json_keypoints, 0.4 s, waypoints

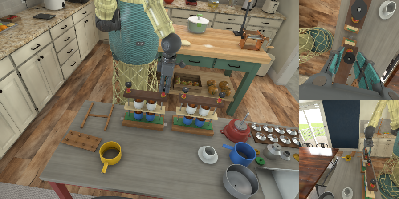R 654 58 1136, 0 0 -100, 95 -31 0, 40. Camera 1343 -193 1674, -73 19 -66, 19 98 7
{"arm": {"points": [654.8, 58.3, 1255.9, 625.9, 67.7, 1136.0, 682.9, 49.3, 1135.8]}}

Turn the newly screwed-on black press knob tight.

{"arm": {"points": [655.9, 58.8, 1256.0, 629.9, 42.4, 1136.2, 679.6, 76.0, 1135.9]}}
